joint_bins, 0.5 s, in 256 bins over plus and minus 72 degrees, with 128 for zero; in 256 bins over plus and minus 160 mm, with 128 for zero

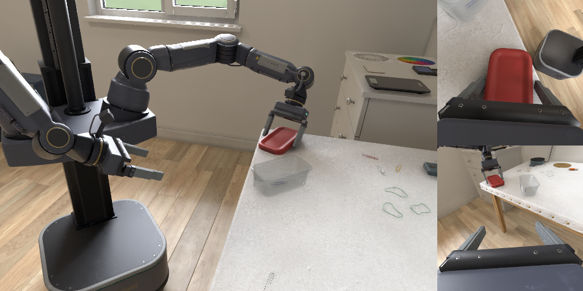R joints -8 51 4 104 73 40 38, 461 91 850, 4 88 -47, 100 -5 0, 110. L joints 87 65 73 58 135 -86 -105, 385 583 770, 19 -51 -84, -94 -35 0, 108. Torso joints 442. Camera 1131 -119 1273, -75 46 -47, 51 86 3

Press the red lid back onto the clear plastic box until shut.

128 128 128 128 128 128 128 255 128 128 128 128 128 128 128 157 128
